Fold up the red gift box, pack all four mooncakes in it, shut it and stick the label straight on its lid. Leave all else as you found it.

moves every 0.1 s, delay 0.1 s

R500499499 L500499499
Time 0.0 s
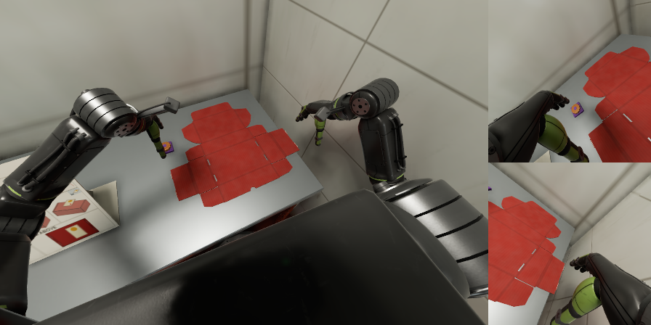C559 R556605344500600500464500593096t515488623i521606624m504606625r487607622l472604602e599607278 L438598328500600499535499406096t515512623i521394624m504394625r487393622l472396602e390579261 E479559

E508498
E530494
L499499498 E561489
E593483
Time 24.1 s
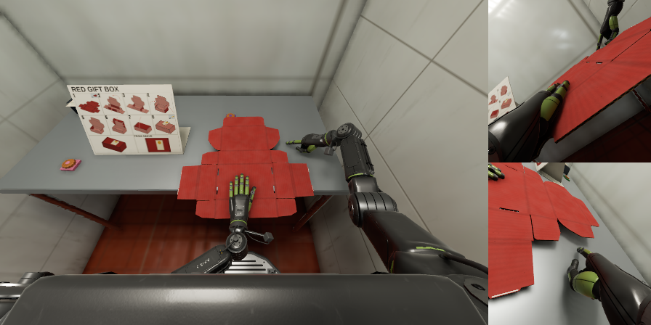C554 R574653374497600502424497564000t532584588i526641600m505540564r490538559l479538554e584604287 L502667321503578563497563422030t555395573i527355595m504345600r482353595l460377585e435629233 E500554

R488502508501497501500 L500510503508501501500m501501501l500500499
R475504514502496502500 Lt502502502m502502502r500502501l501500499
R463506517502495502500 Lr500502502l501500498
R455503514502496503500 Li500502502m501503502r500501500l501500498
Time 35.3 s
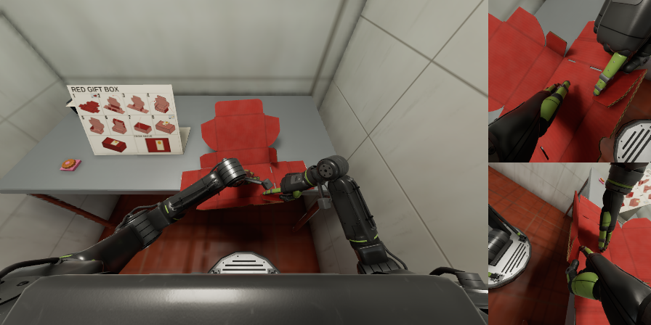C554 R546647314517599496405517525000t533580584i528646594m505540564r490538559l479538554e586623249 L500648319491596475470473408030t556396574i527356597m505345599r482355598l460376584e431616277 E500554

R516486513500508500500i508494506
R525483516500511500500i500490511
R534487509500512500500i492491510 Lm501531524
R537490501500512499500t501500500i492498503e526489491
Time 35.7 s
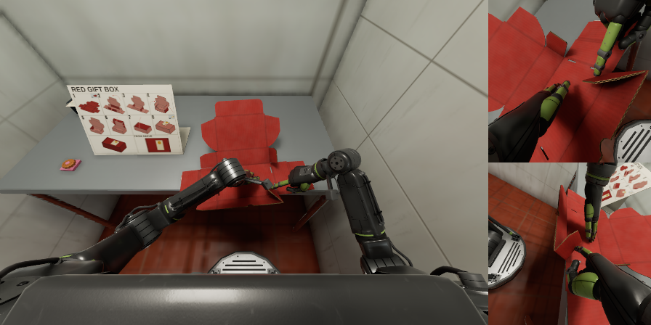C554 R557642319516599493410517539000t532580584i531636605m505540564r490538559l479538554e590620251 L500648319492596475470473408030t556396574i527356597m505345600r482355598l460376584e431616277 E500554

R532485499500513499500i495503497
R524477500500515499500e516491499
R513468501499516498500i500503496e519487506
R506464502498516498500i500502498e523481512
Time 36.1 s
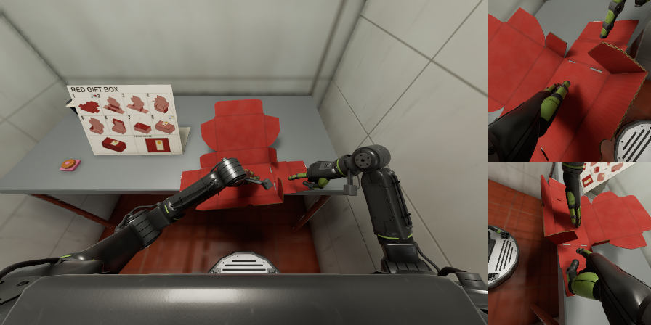C554 R567632319515598489421519558000t533580584i526639602m505540564r490538559l479538554e599615250 L500648319492596475470474408030t556396574i527356597m504346600r482355598l460376584e431616277 E500554

R503470502499513499500e521481511
R502480501499509499500e516485507
R501490500e508492504 Lm501529523
R499497500500501500500
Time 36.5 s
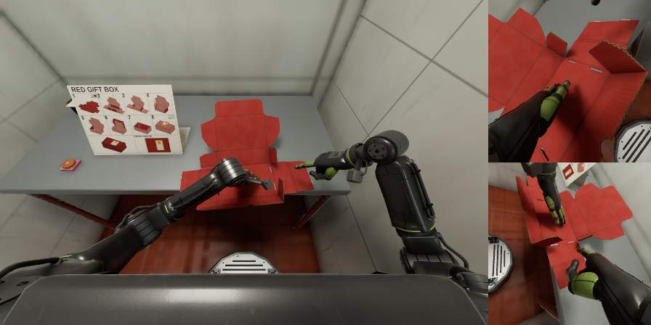C554 R569623319515598485430521568000t533580584i526640601m505540564r490538559l479538554e606609254 L500648319491596475470474408030t556396574i527356597m505346601r482355598l460376584e431616277 E500554

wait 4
Lm502528523
R499499500
hold
hold
Rt500499502
Rt501501500i500500499m500500502
Rt509507501i500501498m500499521r500496507l500500502 Lm502530524
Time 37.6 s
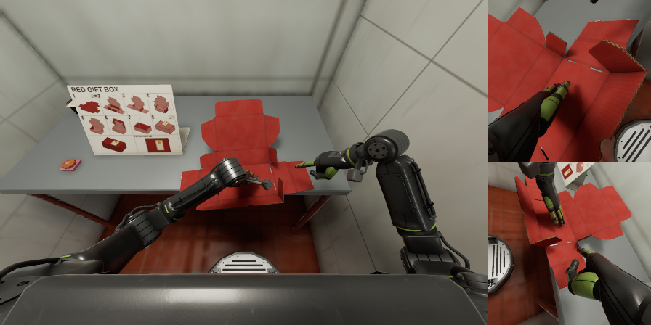C554 R569623319515598485430521568000t533579585i526640601m505540565r490538559l479538554e606609254 L500648319491596475469473409030t556396574i527356597m504345600r482355598l460376584e431616277 E500554

Rt516514499i500502497m499530556r499509543l499500522
Rt518518494i500503497m499588551r494557561l492523547
Rt514518488m499608515r493605530l482569539
Rt506512488l479581509
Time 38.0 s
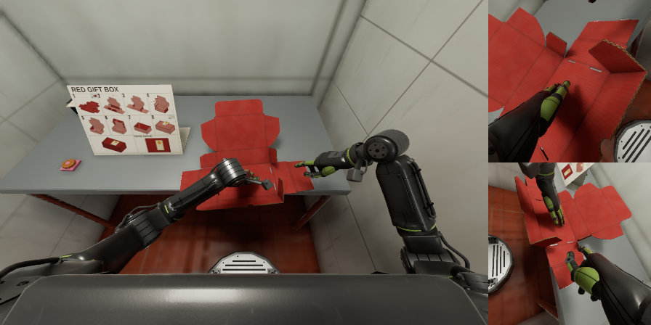C554 R569623319515598485430521568017t554599580i526643597m504619625r486592623l470563603e606609254 L500648319491596475469473409030t556396574i527356597m504345600r482355598l460376584e431616277 E500554

Rt501505494m500528483r497550477l489558484
Rm500510491r499515487l499522484
Rm500507493r500508493l502507493
R498499500l501503496 L498505497
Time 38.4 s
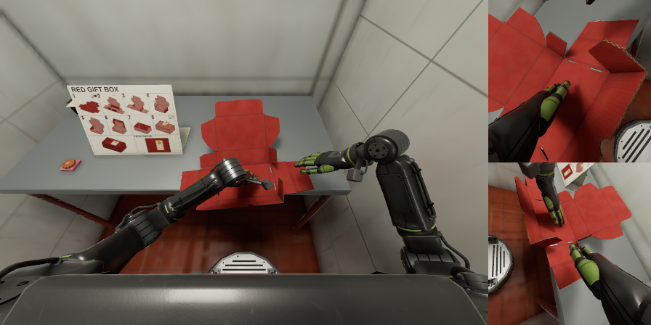C554 R569623319514598485430521568029t555604574i526643597m504652604r482644599l460621587e606609254 L500648319491596475469473409030t556396574i527356597m504345600r482355598l460376584e431616277 E500554

R496498500500501499500l500502498e505495502 L501495505e511491518
R489493500499504499500r500501499e509490507 L502488507m501528521e508485524
R482487499498508499500r500501498e509485515 L500487504m501524516e505486520
R476485499498509498500e505486521 L490488499495501501500
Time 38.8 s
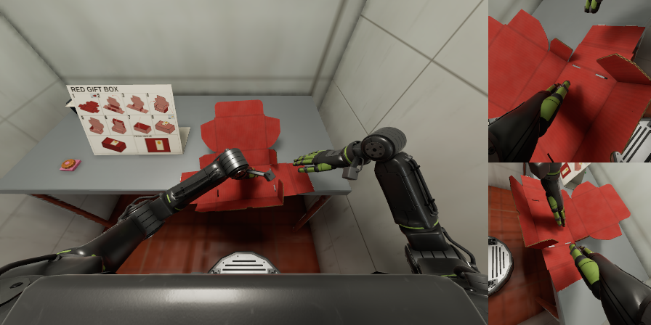C554 R564621319515597483435523572030t555604574i526643597m504654602r483646597l460623585e609605257 L501643322489595469470468410018t556396574i527356597m506370621r482355598l460376584e432611284 E500554

R473487500498509498500e499489524 L478490496499503500500m500505503
R472492501498507498500r500501498e495492524 L465492494503505498500m499484490
R473497503497505498500e493493524 L455496492505507497500m499477484
R472502503497504498500e492493523 L450499492506508497500m499480485
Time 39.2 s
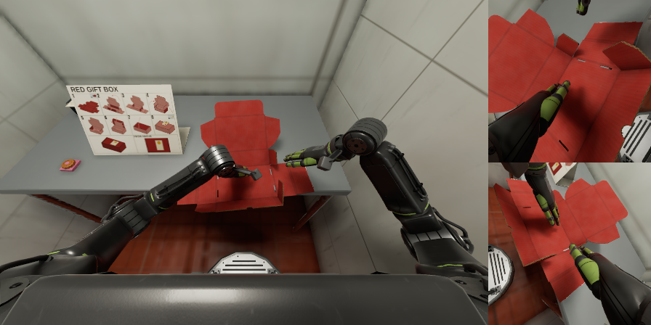C554 R553617320516596477444528578030t555604574i526643597m504654602r483643600l460623585e607601268 L487640320489596474463472412022t556396574i527356597m505361615r482355598l460376584e418610279 E500554

R470506503498504499500e491492522 L450500492506508497500
R466511502498504499500r499503497e488495521 L450500492506508498500m499492492e451488465
R462516500498504499500e478504520 L450499493505508498500
R460519499498504499500r499503497 L450499494504507497500
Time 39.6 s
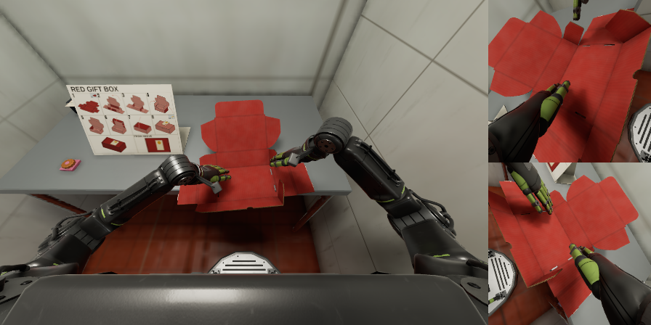C554 R539622321517595473449532580030t555604574i526643597m504654602r482645598l460623585e601600278 L465640317491598484451481415028t556396574i527356597m504348603r482355598l460376584e395604264 E500554

R459520499498504499500r500502498 L451500495504507498500
R459522498499503499500r500501498 L454501499503507499500
R460525497499502499500 L458501503501507499500
R463528497499502500500r500499501 L462501506500506500500
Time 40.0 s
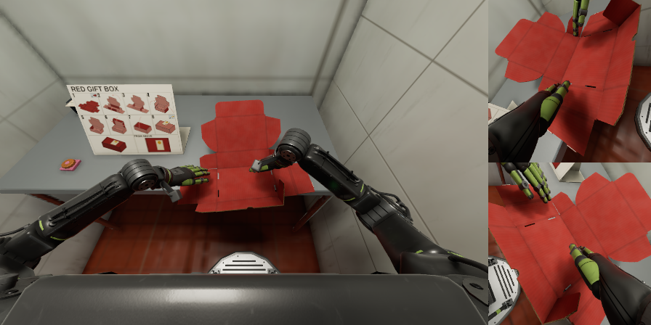C554 R521632320518593469454536581030t555604574i526643597m504654602r482646596l460623585e587606283 L445640317492599489441486420029t556396574i527356597m504347602r482355598l460376584e380589252 E500554

R468528496500502500500 L467500506500505500500
R479529495 L478499503500503500500
R492530495 L490499500500502500500
R500526495
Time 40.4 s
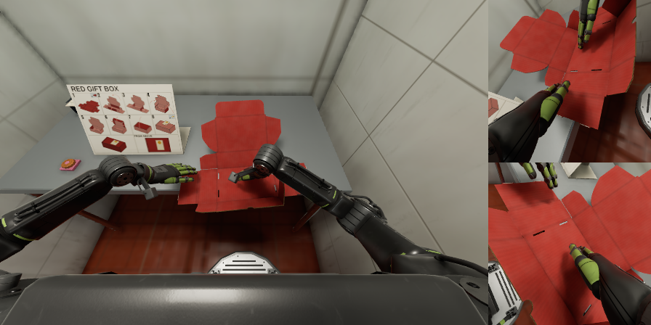C554 R511645319517594469456535582030t555604574i526643597m503655600r482645597l460623585e580611281 L435641319491599489436486424029t556396574i527356597m504347602r482355598l460376584e376582249 E500554

R504522494m501499501 L501499500
R504519495
R504515498i501500500m502496506
R503512499492500497500m503494508r500499501 L500501502
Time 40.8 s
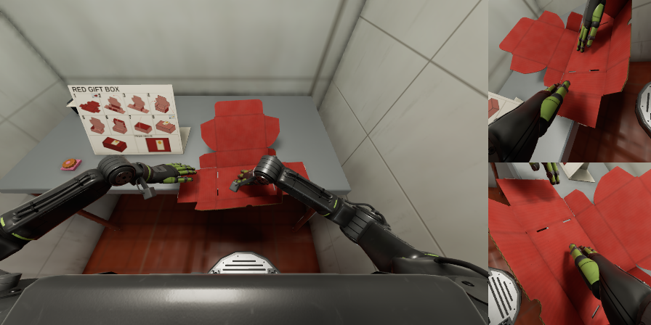C554 R510648320514596476455528585034t555604574i526645596m503661592r482646596l460623585e581613278 L435640320491599490436487424029t556396574i527356597m504347602r482355598l460376584e375582250 E500554

hold
Rm503490513r500498502
Rm503488515r501497503
Rm504486516r501497504 L501500502
R504511498i501499501m504486517r500497504 L502501503
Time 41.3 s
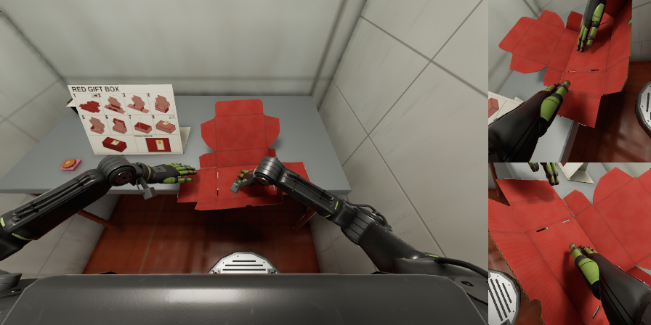C554 R510648320513596476455527585033t555604574i527644596m503660594r483646596l460623585e582613278 L435640320491599490436486424029t556396574i527356597m504347602r482355598l460376584e375583250 E500554

Ri500499501m504484518
Ri500499501r500497503
Ri500499501m503483518
Rm503482519
Rm504481519 Lt501501501i500501501
Rm504481520r499498502 Lt514512507i499506507m501503503r501504503
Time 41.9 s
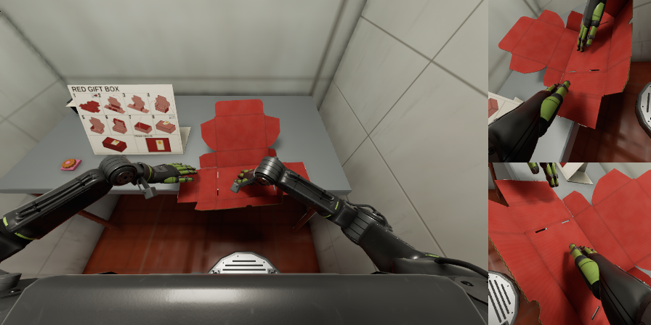C554 R510648320513596477455526585032t555604574i527643598m504658596r483644598l460623585e582613278 L435641320491599490436486424029t556396574i527357597m504347602r482355598l460376584e376583250 E500554

Rm504480520 Lt522538524i499514514m501516513r502534521l502514512
Ri499500500m504480520 Lt509567541i498529523m502527519r505582512l508550520
Rm504479521 Lt471586542i498530519m501537517r507595472l516578496
Ri499500499m504478522 Lt445577526m501528510r506564451l516566464
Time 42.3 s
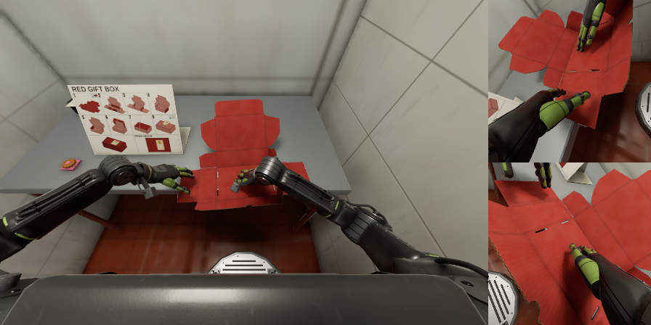C554 R510648320513597477455526585031t555604574i527643598m504657597r483644598l460623585e582613278 L435641320491599490436486424066t568461616i525384620m506376622r487440609l461433602e376583250 E500554

Rm504477522 Lt450549509i499510505m500518504r503520459
Ri500501499r499499501 Lt472524498l506504477
Rm503477522 Lt490510497m500503500r500500495l500500494
Rm503476522 Lt495505499r500500497l501499496
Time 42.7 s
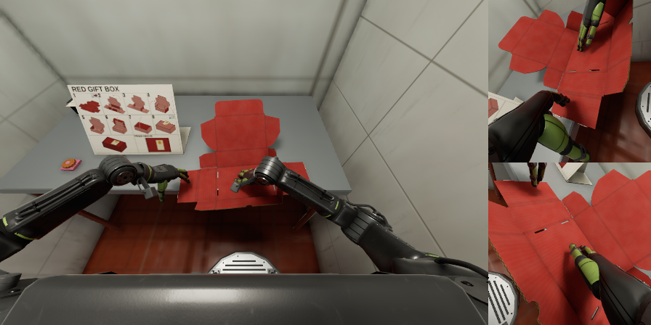C554 R510648320513597477455526585031t555604574i526644596m504657598r482643599l460623585e582613277 L435641320491599490436486424096t518510623i524394624m506393625r490460568l478461562e376583250 E500554

Rm503475523 Lt516486500i499491496m498512501r500501494l501500494
Rm503474523 Lt515474502i500494497m498515501r500501494
Rr500501500 Lt510470503i500494497m497514501r500502495l500501495
Rm503473524r500502499 Lt501468498i501492496m499514499r500502496
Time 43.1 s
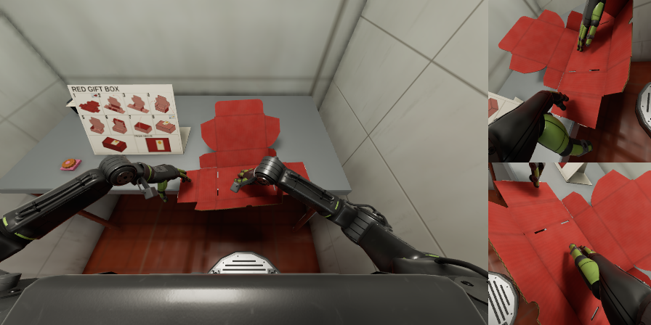C554 R510648320512597478455526586031t555604574i526644596m504656598r482644599l460623585e582613277 L435641320491599490436486424076t531488626i523388621m504408626r490461561l479462556e376583250 E500554

Rm503472524 Lt500466493i501490495m500514499r500501497
Rm503471524 Lt501466489i501491495m501514498
Rm503471524 Lt501469484i501494496m501514497
Rm503470524r500500499 Lt500472480i501495496m501513496
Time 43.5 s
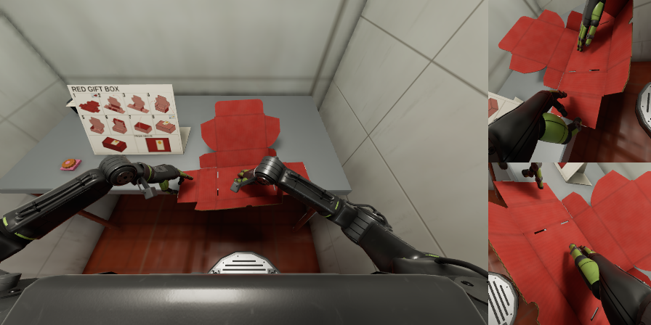C554 R510648320512597478455525586031t555604574i526644596m504655599r482645598l460623585e582613277 L435641320491599490436486424030t532447615i525377615m504426624r490462559l479462554e376583250 E500554

Lt500475478i500494495m501513495
Rr501500500 Lt500481481i500492494m500512495
Rr501499500 L501499500t500487486i501490492m500512494
Li501491492m500511493
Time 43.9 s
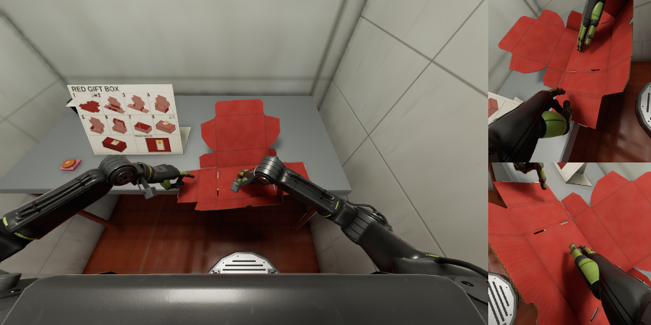C554 R510648320512597478455525586030t555604574i526644596m504654600r483642601l460623585e582613277 L435641320491599490436486424000t532420591i525367608m504442617r490462559l479462554e376583250 E500554

Li501493493m500511493
Rm503472523r499503496 Lm500510492
Lm501509492
Rr499504495 L501499499i500499499m500509491
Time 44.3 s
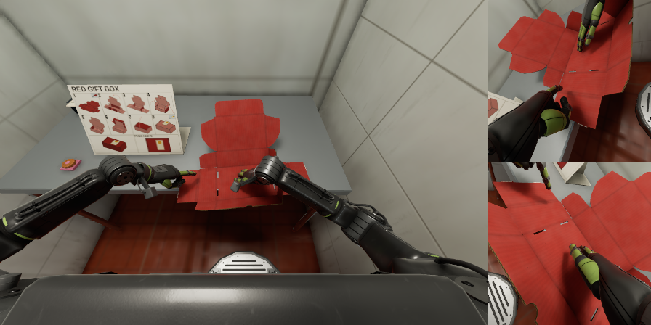C554 R510648321512597478455525586030t555604574i526644596m505654601r483642602l460623585e582613277 L435641320491599490436486424000t531417587i526360601m505456607r490462559l479462554e376583250 E500554

Rr499504495 Lm500508491
Rr499504494 Lm500507490
Rr500504494 Lm500507490
Rr500503496 Lm500506490
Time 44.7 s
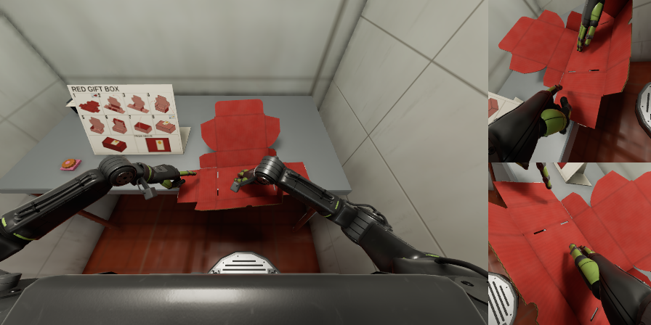C554 R510648320512597478455525586030t555604574i526644596m505655600r482643600l460623585e582613277 L435641320491599490436486424000t531417587i526360601m505466595r490462559l479462554e376583250 E500554

Rr500503496 L500500504m500505490
L491501520499503501500m500504490
Rm502471523 L482503537498506502500m500502492
L481507544498507502500m500500494
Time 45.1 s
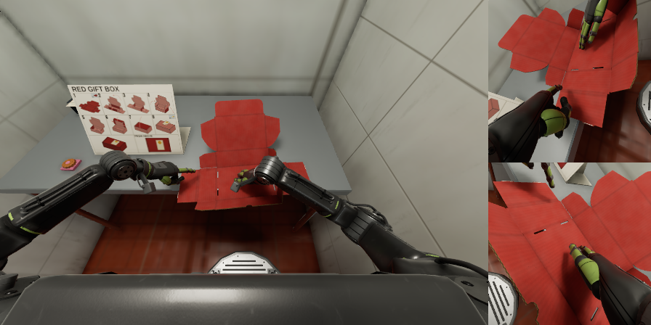C554 R510648321512597478455525586031t555604574i526644596m505655600r482644600l460623585e582613278 L431641328490599489433485427000t531417587i526360601m505471582r490462559l479462554e378586255 E500554

R505514493 L486511542499507501500m500499495
L495515537499508501500m500499496
L505518530500508501500m500498496
L518513518m500498496
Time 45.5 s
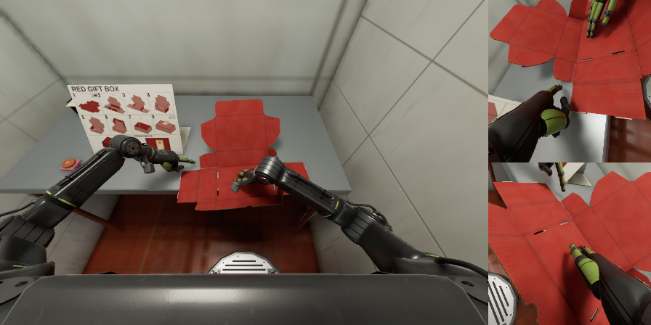C554 R510648320512597478455525586030t555604574i526644596m504654601r482644599l460623585e582613277 L428648344487598488425483436000t531417587i526360601m505470576r490462559l479462554e388592268 E500554

L527506505501499501500m500498497
L527496494501495500500m500498497
L526488485500495499500i503498498m500498497
L528481481500499500500i511493492m500498496
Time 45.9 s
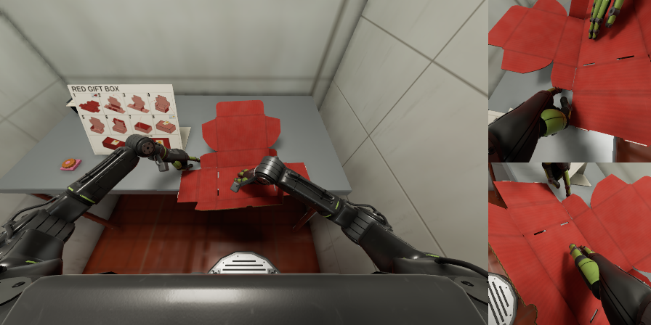C554 R510647320512597478455525586029t555604574i526644596m501653602r482644599l460623585e583613277 L437648343488599488430483431000t531417587i517365605m505467571r490462559l479462554e390595269 E500554

Rm506473521 L531477481500504500500i511492492m500498497
Rm507474520 L538481486499507500500i511491491m500497497
L540490495499508502500i511492490m500497497
Rm508475520 L537500504499507501500i510496494m500497497
